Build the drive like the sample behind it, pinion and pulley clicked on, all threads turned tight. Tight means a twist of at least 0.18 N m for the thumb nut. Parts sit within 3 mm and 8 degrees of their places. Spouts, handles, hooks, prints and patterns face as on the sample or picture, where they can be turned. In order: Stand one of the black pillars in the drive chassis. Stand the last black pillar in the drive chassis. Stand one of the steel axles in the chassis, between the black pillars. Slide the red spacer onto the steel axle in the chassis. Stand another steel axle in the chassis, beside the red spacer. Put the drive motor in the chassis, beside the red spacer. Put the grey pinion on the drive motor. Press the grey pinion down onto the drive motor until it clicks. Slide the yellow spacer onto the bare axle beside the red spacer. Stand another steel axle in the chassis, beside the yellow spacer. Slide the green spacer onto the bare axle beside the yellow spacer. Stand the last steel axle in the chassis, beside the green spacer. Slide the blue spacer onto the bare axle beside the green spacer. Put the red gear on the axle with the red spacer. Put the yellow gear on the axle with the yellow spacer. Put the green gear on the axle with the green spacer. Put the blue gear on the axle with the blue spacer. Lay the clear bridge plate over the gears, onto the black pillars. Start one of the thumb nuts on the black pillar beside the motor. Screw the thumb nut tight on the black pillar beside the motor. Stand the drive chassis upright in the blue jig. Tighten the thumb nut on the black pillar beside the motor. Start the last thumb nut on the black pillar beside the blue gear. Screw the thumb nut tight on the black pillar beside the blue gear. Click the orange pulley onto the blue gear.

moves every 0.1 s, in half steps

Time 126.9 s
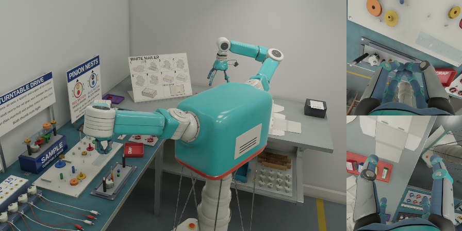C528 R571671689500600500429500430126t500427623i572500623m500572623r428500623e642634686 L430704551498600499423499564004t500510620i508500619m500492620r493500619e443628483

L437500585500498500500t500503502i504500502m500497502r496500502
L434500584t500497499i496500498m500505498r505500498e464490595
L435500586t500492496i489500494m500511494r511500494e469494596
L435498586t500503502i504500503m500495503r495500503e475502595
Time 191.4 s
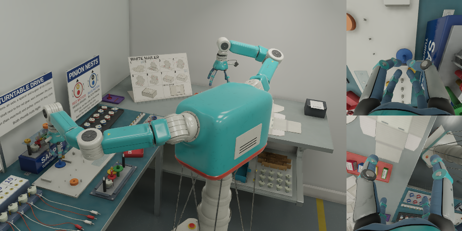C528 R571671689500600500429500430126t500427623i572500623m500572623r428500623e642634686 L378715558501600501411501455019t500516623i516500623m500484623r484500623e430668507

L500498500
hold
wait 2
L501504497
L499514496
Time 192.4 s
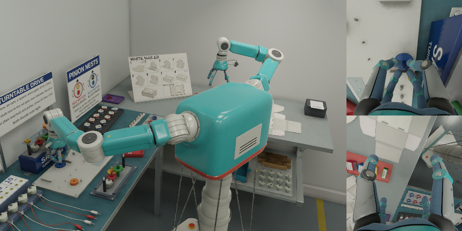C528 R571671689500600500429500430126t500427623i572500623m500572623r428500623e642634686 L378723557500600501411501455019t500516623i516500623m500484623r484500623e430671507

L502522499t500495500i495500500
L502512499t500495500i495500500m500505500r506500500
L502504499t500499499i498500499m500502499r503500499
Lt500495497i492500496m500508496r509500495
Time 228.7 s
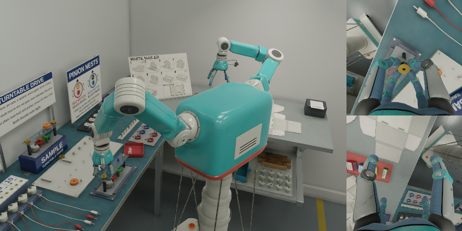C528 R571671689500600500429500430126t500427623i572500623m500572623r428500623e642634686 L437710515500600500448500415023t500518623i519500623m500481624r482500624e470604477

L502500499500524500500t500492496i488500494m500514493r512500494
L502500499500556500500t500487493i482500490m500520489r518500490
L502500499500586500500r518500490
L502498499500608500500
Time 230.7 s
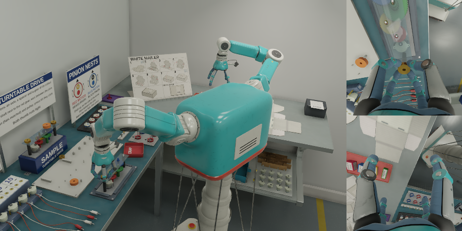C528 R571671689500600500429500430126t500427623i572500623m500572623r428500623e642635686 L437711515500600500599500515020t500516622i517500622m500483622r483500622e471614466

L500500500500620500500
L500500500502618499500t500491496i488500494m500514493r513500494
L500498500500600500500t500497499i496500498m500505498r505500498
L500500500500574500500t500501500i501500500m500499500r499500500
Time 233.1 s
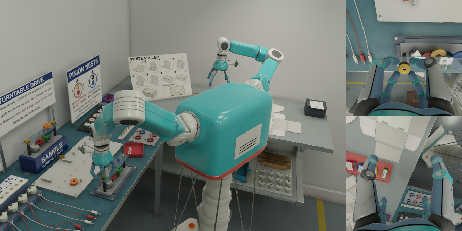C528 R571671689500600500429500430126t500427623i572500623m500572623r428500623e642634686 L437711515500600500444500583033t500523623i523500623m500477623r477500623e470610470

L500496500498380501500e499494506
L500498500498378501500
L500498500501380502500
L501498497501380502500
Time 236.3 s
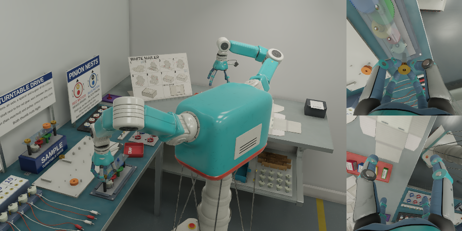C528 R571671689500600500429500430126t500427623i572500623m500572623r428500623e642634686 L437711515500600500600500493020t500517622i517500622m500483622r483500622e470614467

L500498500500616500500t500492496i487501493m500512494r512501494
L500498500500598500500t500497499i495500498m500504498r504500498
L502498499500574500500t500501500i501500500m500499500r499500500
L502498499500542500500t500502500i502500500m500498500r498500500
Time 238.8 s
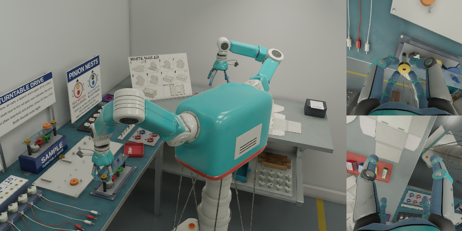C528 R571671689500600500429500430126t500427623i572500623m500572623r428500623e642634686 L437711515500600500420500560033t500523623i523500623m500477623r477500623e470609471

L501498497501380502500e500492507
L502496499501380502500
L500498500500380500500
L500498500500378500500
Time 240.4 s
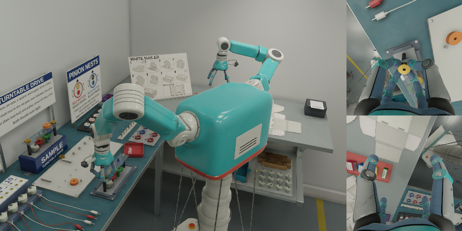C528 R571671689500600500429500430126t500427623i572500623m500572623r428500623e642634686 L437711515500600500400500500021t500517622i517500623m500483623r483500622e470607473

L500498500500622500500
L502498499500620500500
L502498499500620500500
L502498499499620498500
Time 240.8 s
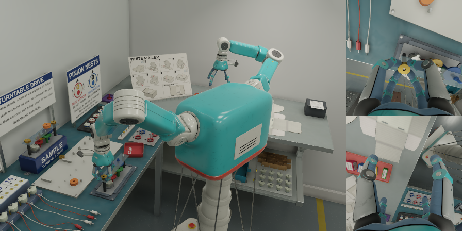C528 R571671689500600500429500430126t500427623i572500623m500572623r428500623e642634686 L437711515499600500437500577021t500517622i517500623m500483623r483500622e470610470

L500500500499622498500
L500500500500622500500
L500498500500620500500t500493496i486500493m500513493
L500498500500620500500t500491496i484500492m500515492r514500493
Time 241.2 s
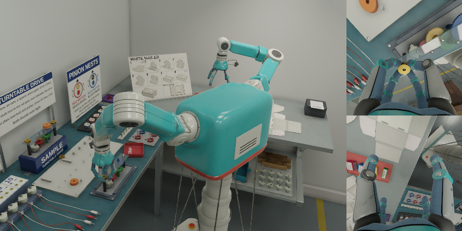C528 R571671689500600500429500430126t500427623i572500623m500572623r428500623e642634686 L437711515500600500520500598021t500517622i517500622m500483622r483500622e470612469

L500500500502622499500t500493496i486500493m500513493r512500494
L500498500502622499500t500493497i488500495m500511495r511500495
L502498499500620500500i487500494m500512494r512500494e499514491
L502500499500620500500i488500494
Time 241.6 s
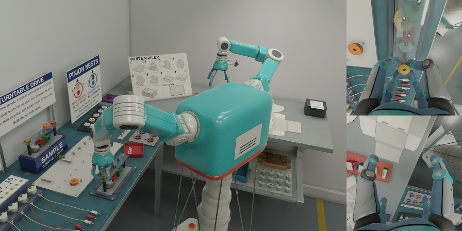C528 R571671689500600500429500430126t500427623i572500623m500572623r428500623e642634686 L437711515500600500589500546021t500517622i517500622m500483622r483500622e470613467

L502500499500622500500m500511495r511500495
L500498500500622500500t500492496i486500493m500513493r513500493
L500498500500618500500t500493497i488500495m500511495r511500495
L500500500500598500500t500498499i496500498m500504498r504500498
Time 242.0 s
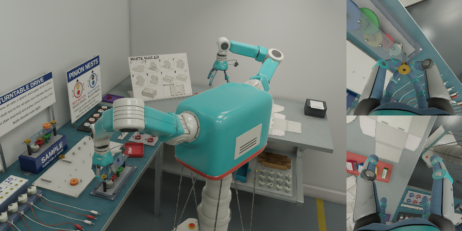C528 R571671689500600500429500430126t500427623i572500623m500572623r428500623e642634686 L437711515500600501592500461021t500517622i517500622m500483622r483500622e470615466

L502498499498574501500t500501500i501500500m500499500r499500500
L502498499498542501500t500502500i502500500m500498500r498500500
Lt500503500i503500500m500497500r497500500
hold
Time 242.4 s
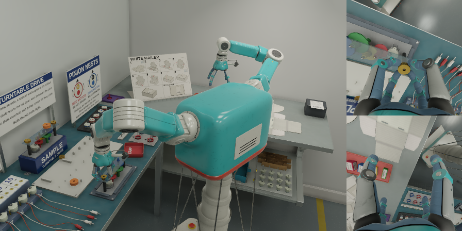C528 R571671689500600500429500430126t500427623i572500623m500572623r428500623e642634686 L437711515500600500573500432025t500519622i519500623m500481622r481500622e470615466

Lt500501500
L500498500500496500500t500501500i502500500m500498500r498500500
L500496500500472500500t500502500i502500500
L500496500500444500500t500502501m500498501r498500501
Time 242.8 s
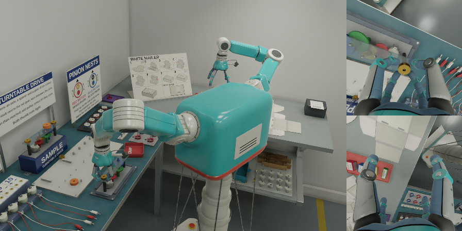C528 R571671689500600500429500430126t500427623i572500623m500572623r428500623e642634686 L437711515500600500578500438029t500521622i521500622m500479622r479500622e470615466

L500496500500414500500i502500501
L500496500500392500500t500501501e500500500
L501498497500382500500r499500500
L501498497501380502500
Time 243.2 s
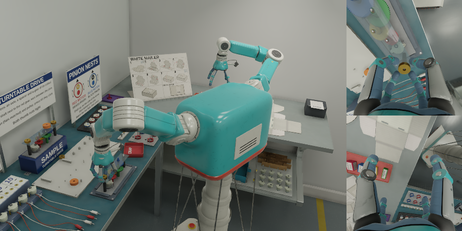C528 R571671689500600500429500430126t500427623i572500623m500572623r428500623e642634686 L437711515500600500600500506032t500523623i523500623m500477623r477500623e470614466

L500498500501380502500
L500496500500380500500
L500496500500380500500
L500498500500378500500
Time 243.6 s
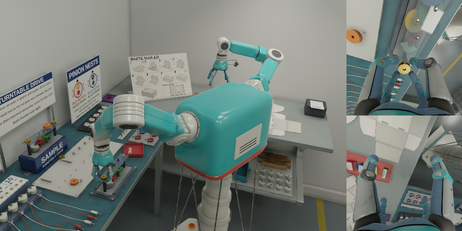C528 R571671689500600500429500430126t500427623i572500623m500572623r428500623e642634686 L437711515500600500559500581033t500523623i523500623m500477623r477500623e470612468

L502498499500378500500e499496503
L500498500501380502500
L500498500501380502500
L502498499500380500500
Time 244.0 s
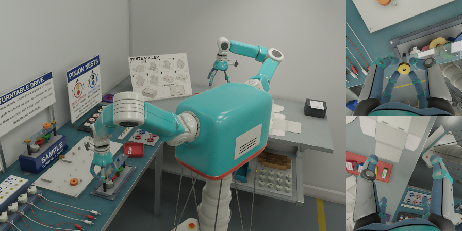C528 R571671689500600500429500430126t500427623i572500623m500572623r428500623e642634686 L437711515500600500474500597033t500523623i523500623m500477623r477500623e470611469

L502498499500380500500
L500498500500380500500
L499496498500378500500
L499496498500378500500e498492508
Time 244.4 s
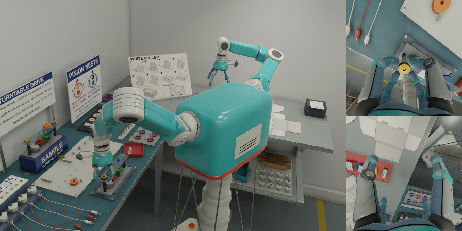C528 R571671689500600500429500430126t500427623i572500623m500572623r428500623e642634686 L437711515500600500409500541033t500523623i523500623m500477623r477500623e470608472

L502498499500380500500
L502498499500380500500
L500498500500380500500
L500498500500384500500t500496500i495500500m500505500r504500500
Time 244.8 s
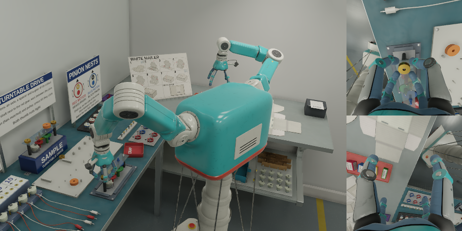C528 R571671689500600500429500430126t500427623i572500623m500572623r428500623e642634686 L437711515500600500411500455033t500523623i523500623m500477623r477500623e470606474

L500498500500402500500t500490500i494500500m500506500r511500500
L502498499500426500500t500495500r510500500e500494510
L502498499500458500500t500495500i494500500m500506500r505500500
L502498499500490500500t500498499i497500499m500503499r502500499
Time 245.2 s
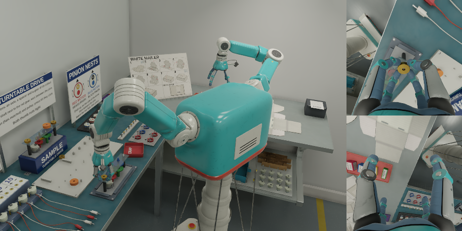C528 R571671689500600500429500430126t500427623i572500623m500572623r428500623e642634686 L437711515500600500448500415023t500518624i519500624m500481624r483500624e470604477

L502500499500524500500t500485492i479500489m500521489r520500488
L502502499500552500500t500474483i466500474m500535474r535500473
L502500499500580500500t500475484i467500476m500533475r533500475
L502498499500600500500m500533476r533500476
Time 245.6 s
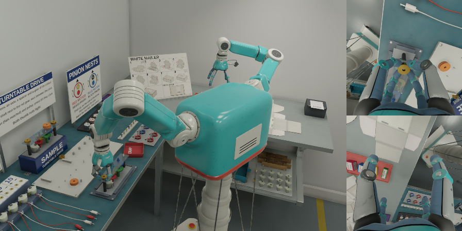C528 R571671689500600500429500430126t500427623i572500623m500572623r428500623e642634686 L437711515500600500422500437019t500515623i517500623m500483623r484500623e470606475

L502498499500610500500
L502498499500612500500
L502500499500614500500
L502500499500614500500t500475483i467500475m500534474r534500474
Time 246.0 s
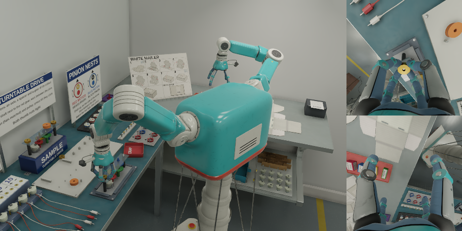C528 R571671689500600500429500430126t500427623i572500623m500572623r428500623e642634686 L437711515500600500401500514019t500515623i517500623m500483623r484500623e470608472

L501498497500612500500t500472480i463500470m500537469r537500469
L501500497500612500500t500470477i461500465m500540464r540500464
L502500499500612500500t500469475i460500463m500541462r541500462
L501500497500614500500
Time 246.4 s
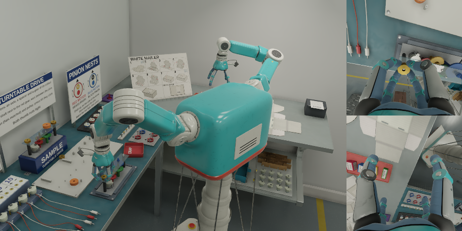C528 R571671689500600500429500430126t500427623i572500623m500572623r428500623e642634686 L437711515500600500443500582018t500515622i516500622m500483623r485500622e470610470

L501500497500614500500
L501500497500612500500
L499500498500612500500e499514488
L499500498500612500500
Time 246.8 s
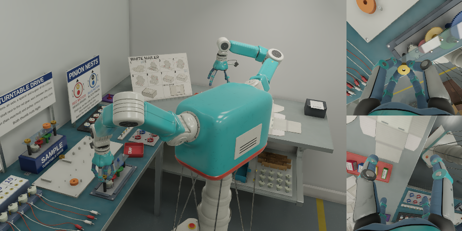C528 R571671689500600500429500430126t500427623i572500623m500572623r428500623e642634686 L437712515500600500522500598018t500515622i516500622m500483623r485500622e470612468

L499500498500604500500
L499500498500596500500
L499500498500584500500
L499500498500574500500
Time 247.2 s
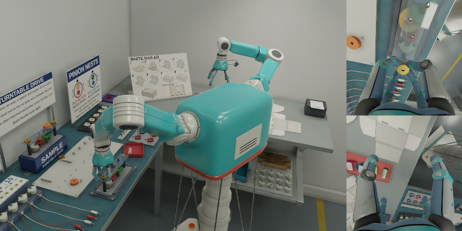C528 R572671689500600500429500430126t500427623i572500623m500572623r428500623e642634686 L438712515500600500579500561018t500514622i518500622m500483623r486500622e470613467

L497500499500562500500t500470478r539500464
L498500501500548500500
L498500501500530500500
Lt500470477i457500461r537500465
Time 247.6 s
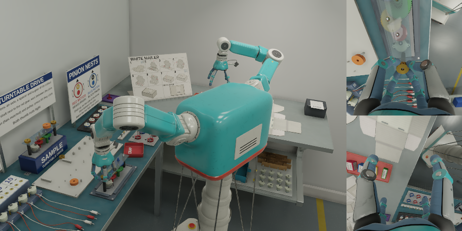C528 R572671689500600500429500430126t500427623i572500623m500572623r428500623e642634686 L438711514500600500595500532017t500514622i520500623m500484622r488500621e470613467

hold
Lr536500466
Lt500476484i463500474m501534474r530500477
Lt500491496i485500494m500514494r512500494
Lt500501500i500500501m500499500r499500500
Lt500502500i502500500m500498500r498500500
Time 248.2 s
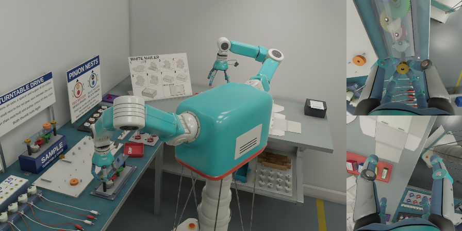C528 R572671689500600500429500430126t500427623i572500623m500572623r428500623e642634686 L438711514500600500595500530021t500517623i520500623m500482623r486500623e470613467

Lt500503500i503500500m500497500r498500500
Lt500503499i505500500m500497499r498500499
Lt500505500i505500500m500496500r493500500
Li506500500m500495500r492500500
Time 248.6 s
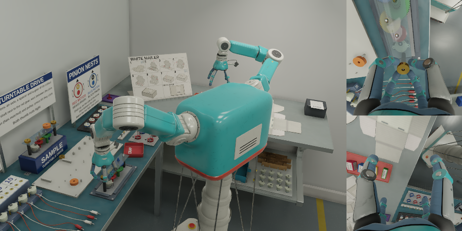C528 R571671689500600500429500430126t500427623i572500623m500572623r428500623e642634686 L437712514500600500596500529028t500521622i523500622m500479622r481500622e470614467

Li506500501m500495501
Lt500502501r497500501
Lt500502501m500496501
Lt500499500i500500501m500501500r501500500
Lt500495498i492500498m500509497r509500497
Lt500490496i485500495m500515494r515500494
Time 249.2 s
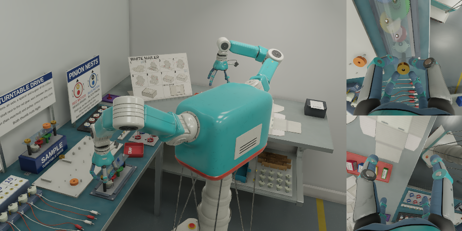C528 R571671689500600500429500430126t500427623i572500623m500572623r428500623e642634686 L437711515500600500596500529029t500521622i524500622m500478622r478500623e470614467

Lt500502501i499500501m500499501r499500501
L500498500t500506502m500494502r494500502
Lm500493503r492500503
L500492500t500490496i485500493m500515493r515500493
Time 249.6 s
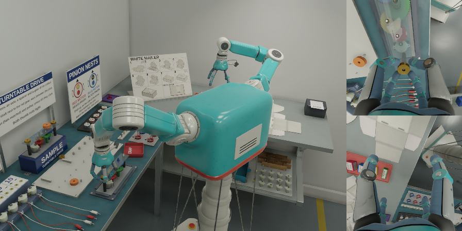C528 R572671689500600500429500430126t500427623i572500623m500572623r428500623e642634686 L437712515500600500596500529030t500522623i521500622m500478623r478500623e470614467

L500482500t500476487i469500480m500533479r534500478
L495462503501490502500t500468478i460500466m500541465r542500464
L488438511501474502500t500475483i465500472m500534473r535500472
L469442526502452503500t500473480i463500468m500536469r536500469
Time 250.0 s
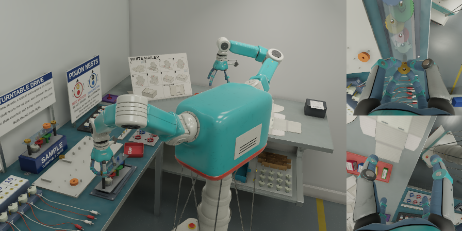C528 R571671689500600500429500430126t500427623i572500623m500572623r428500623e642634686 L436705516500600500593500537019t500517621i517500621m500485620r485500620e473612467

L449474545503430505500i463500467r535500470
L439502556505416504500i464500469m500535470r534500472
L439512556505410504500i464500466m500534471r533500472
L449518564508410504500r534500471
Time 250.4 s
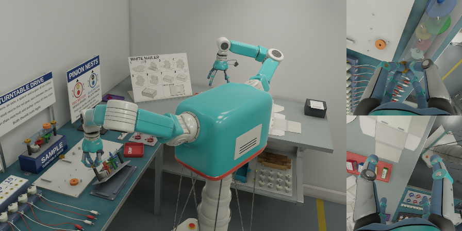C528 R571671688500600500429500430126t500427623i572500623m500572623r428500623e642634686 L424702524496600500558502582014t500510618i494500607m500483621r488500619e462618469

L454524568509412503500t500481485i493500495m500538467
L457526571513412501500t500482487i510500517
L462528568513412501500t500488491i514500521m500536469r524500476
L458524556511410505500t500487492i508500514m500526479r525500479
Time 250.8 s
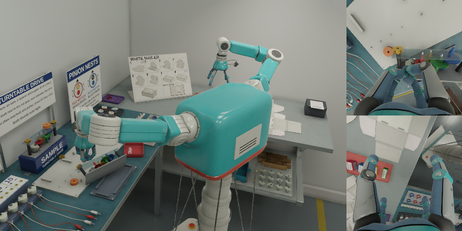C528 R571671689500600500429500430126t500427623i572500623m500572623r428500623e642635686 L413706537494600502497498600000t500504614i487500601m500493616r495500616e449634473

L451516546511410505500i502500506r526500478e459554528
L450514544512410504500t500511508i523500522m500491507r492500507e462548533
L451512546511412502500t500503507i521500521m500495506r495500506
L463510535508432502500t500497506i520500520m500495506r498500504
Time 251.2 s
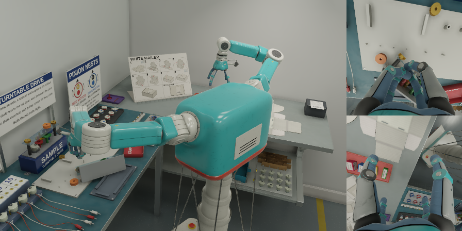C528 R571671689500600500429500430126t500427623i572500623m500572623r428500623e642634686 L403709547490599504436490577005t500509621i495500613m500491621r487500623e440645480

L481504515504466502500i510500510m500500503r505500500
Li503500504m500504500r505500500
L503496498i500500503m500506500r505500500
Lt500494497m500507499r506500499
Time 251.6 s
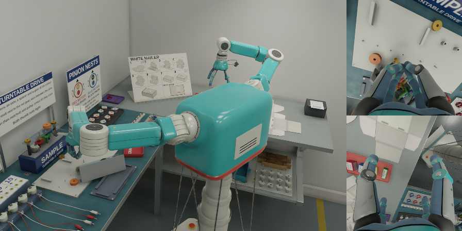C528 R571671689500600500429500430126t500427623i572500623m500572623r428500623e642634686 L400710549489599504426489566006t500509626i503500622m500489624r491500624e439648482

Li500500501m500507499r506500499
R502496499 L500496500t500492496i498500499m500507497r506500497
R502488499e498496501 L500488500t500491496i497500498m500508496r507500496e500496500
R502478499e499488503 L502478499t500492496m500507496e502488499
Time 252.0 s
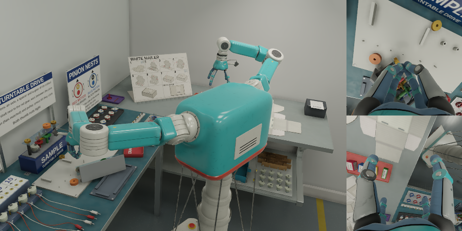C528 R571670689500600500429500430126t500427623i572500623m500572623r428500623e642634686 L400709549489599504426489566004t500508626i502500623m500491625r492500624e439647482

R502468499e498480504 L502466499i497500498m500507496r507500496e501476497
R502458499e498470504 L502458499t500492495e502468499
R502448499e497464502 L500450500m500508496r508500496e502462499
R500444500e495466503 L500444500i497500498m500507496e502462499
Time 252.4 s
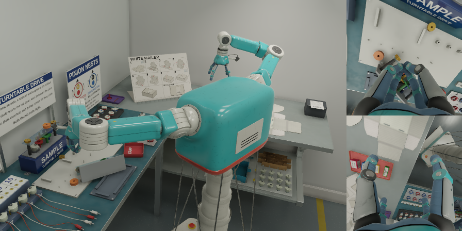C528 R572662689500600500429500430126t500427623i572500623m500572623r428500623e641628687 L400701549489599504426489566004t500508625i502500622m500491625r492500624e439641482

R500450500e495468503 L500448500r507500496e502466499
R502458499e498468501 L502458499e502468499
R501462497e498472501 L501464497t500493496e499470498
R501464497e498472501 L502464499e500470500
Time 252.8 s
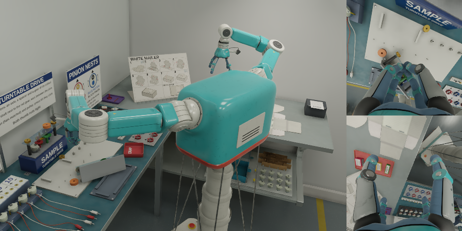C528 R571652689500600500429500430126t500427623i572500623m500572623r428500623e640621687 L400691549489599504426489566004t500508625i502500622m500491624r493500624e439633482

R500466500e498472501 L500466500e500472500
R503468501e501474502 L500468500i498500498e500474500
R502460499e499468503 L500460500e500466500
R502454499e498462501 L502452499t500493496m500506496e500460500
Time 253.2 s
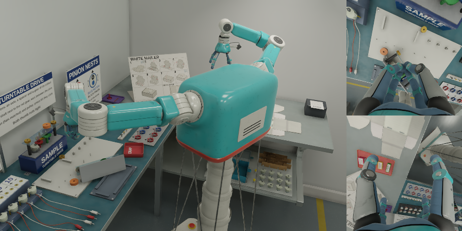C528 R572645689500600500429500430126t500427623i572500623m500572623r428500623e640615688 L400684549489599504426489566004t500508625i503500621m500491624r493500624e439627482

R500456500e498462501 L502456499t500494497e502462499
R500458500e498466501 L502460499r506500497e500464500
R500460500e498468501 L500460500m500506497e500466500
R502464499e498470501 L502462499i498500499e500468500
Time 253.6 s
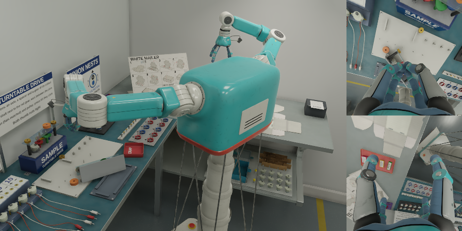C528 R571636689500600500429500430126t500427623i572500623m500572623r428500623e639607688 L400675549489599504426489566004t500509625i503500621m500491624r493500624e439619482

R502464499e500468500 L502464499e500468500
R501464497e498470501 L502466499e500470500
R501462497e498472501 L500464500m500506497e498468501
R502464499e498474501 L500464500t500495497e497470499
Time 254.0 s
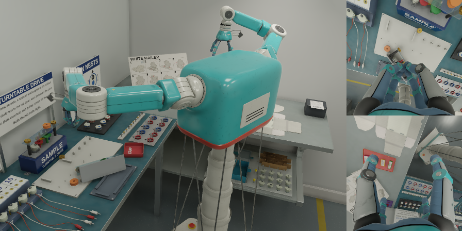C528 R571629689500600500429500430126t500427623i572500623m500572623r428500623e639601688 L400668549489599504426489566004t500509625i503500621m500491624r493500624e439612482

R500466500e499472503 L500464500e500470500
R500466500e499468503 L502466499e500468500
R502468499e503468501 L501468497e500466500
R502478499e498480501 L501478497
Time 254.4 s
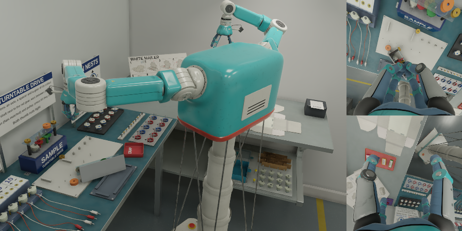C528 R571622689500600500429500430126t500427623i572500623m500572623r428500623e639594689 L400661549489599504426489566005t500509625i503500621m500491624r493500624e439605482

Re498494501 L502490499i499500499
Lt500495497m500505497
hold
hold
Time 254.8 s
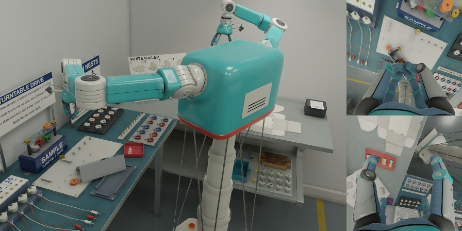C528 R571621689500600500429500430126t500427623i572500623m500572623r428500623e639594689 L400660549489599504426489566005t500509624i503500621m500491623r493500624e439604482

hold
hold
L505498504503500498500
L511500512507500495500
L516502520514498493500
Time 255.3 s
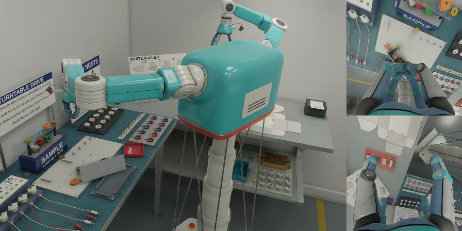C528 R571621689500600500429500430126t500427623i572500623m500572623r428500623e639594689 L401661550490599506426488566005t500509624i503500621m500491623r493500624e439604482

L520504530519498489500
L526502538524498486500
L532500546529496482500t500496497
L539498553536494478500
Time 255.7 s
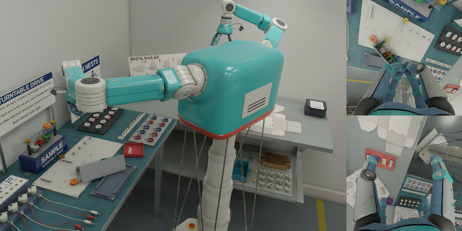C528 R571621689500600500429500430126t500427623i572500623m500572623r428500623e639594689 L407662559500597523423485562005t500509624i503500621m500491623r493500624e440606481

L541490559541490474500
L540482562544486472500
L538472566547482470500e506516491
L532462568552478466500t500499500i504500502m500502500r503500500e506516491
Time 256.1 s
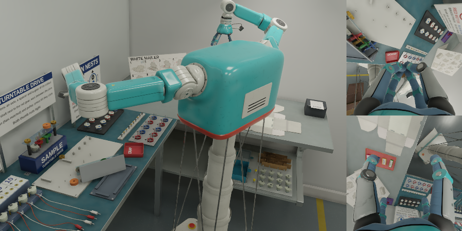C528 R571621689500600500429500430126t500427623i572500623m500572623r428500623e639593689 L415658573515583553414484549005t500509624i503500621m500491623r493500624e441610480

L523450565553472464500t500499500e508516487
L511442558555466460500t500499500e510522486
L495434549555460457500m500504499e511522485
L477432538553454454500t500498499r503500499e511520485
